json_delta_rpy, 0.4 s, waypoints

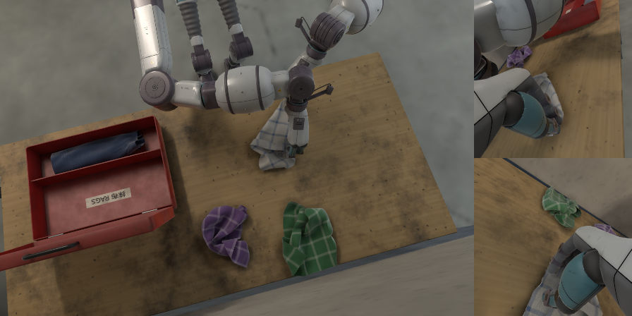R 813 92 842, -6 -5 -100, 94 -34 -4, 31, tips 21 32 153, 30 83 154, 6 84 154. L 636 144 879, 1 0 -100, -57 82 -1, 0, tips 20 -51 154, 30 -61 154, 5 -65 155. Base. Camera 1165 -187 2020, -29 6 -96, 30 95 -4

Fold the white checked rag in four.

{"right": {"position": {"x": -0.1, "y": -2.0, "z": -12.7}, "rotation": {"roll": 0.1, "pitch": 0.0, "yaw": 0.0}, "grip": 0.27, "thumb": {"thumb_x": -0.4, "thumb_y": -0.5, "thumb_z": -0.2}, "index": {"index_x": 0.0, "index_y": 0.5, "index_z": 0.1}, "middle": {"middle_x": -0.2, "middle_y": -0.2, "middle_z": 0.0}}, "left": {"position": {"x": -0.4, "y": -0.4, "z": -0.5}, "rotation": {"roll": 0.0, "pitch": 0.0, "yaw": -0.5}, "thumb": {"thumb_x": 5.3, "thumb_y": -36.0, "thumb_z": -15.7}, "index": {"index_x": -1.2, "index_y": 20.9, "index_z": -10.2}, "middle": {"middle_x": 1.7, "middle_y": 12.4, "middle_z": -6.0}}}
